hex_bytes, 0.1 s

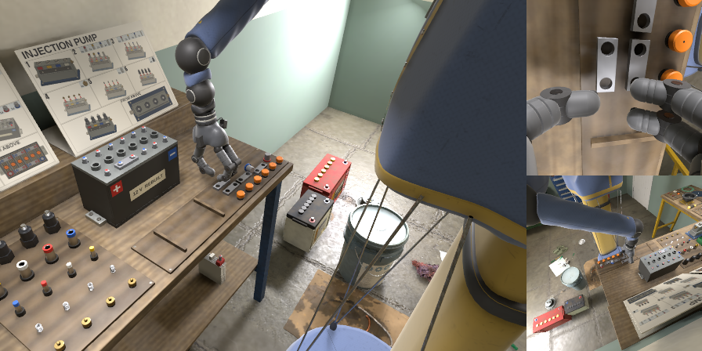R -77 689 880, 20 97 -12, 82 -24 -51, 25, tips 0 -24 159, 15 23 160, -15 23 160. Base. Camera 1565, 5 61 79, 100 -9 0

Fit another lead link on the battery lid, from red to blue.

83E7EF8457FE7FE80ED64800800800800800800800800800800800800
